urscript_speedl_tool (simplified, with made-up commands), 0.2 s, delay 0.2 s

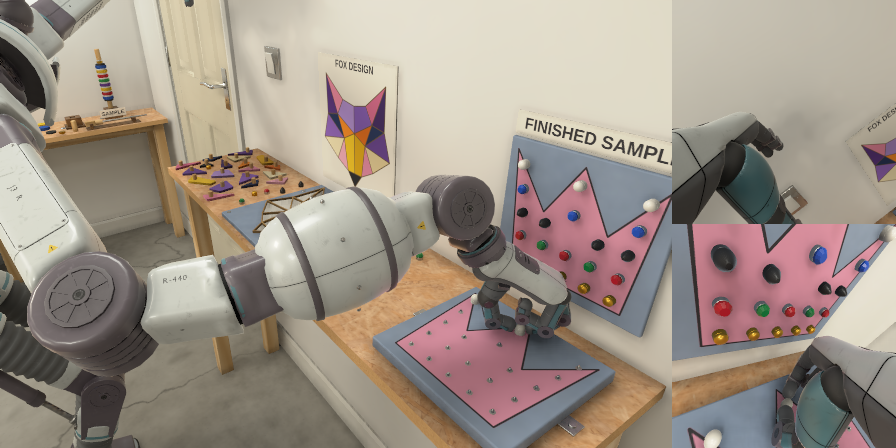R 265 484 566, 2 100 9, 96 1 -30, 4, tips 24 41 133, 27 74 136, 9 56 78. L -284 0 1247, 30 93 19, -83 36 -42, 119, tips 22 14 152, 30 -130 154, 6 -130 154. Base. Camera 1346, -1 46 89, 100 3 0

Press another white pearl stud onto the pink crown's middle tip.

right: speedl(in_tool([0.003, 0.000, -0.029, 0.00, 0.00, 0.00]), a=5)
right: rq_move(239)
right: set_thumb([0.000, 0.012, 0.000])
right: set_index([0.001, -0.006, 0.000])
right: set_middle([0.000, -0.004, 0.040])
left: speedl(in_tool([0.000, 0.000, 0.000, 0.00, 0.00, 0.00]), a=5)
left: rq_move(0)
left: set_thumb([0.000, 0.000, 0.000])
left: set_index([0.000, 0.000, 0.000])
left: set_middle([0.000, 0.000, 0.000])
set_base([0.000, 0.000, 0.00])
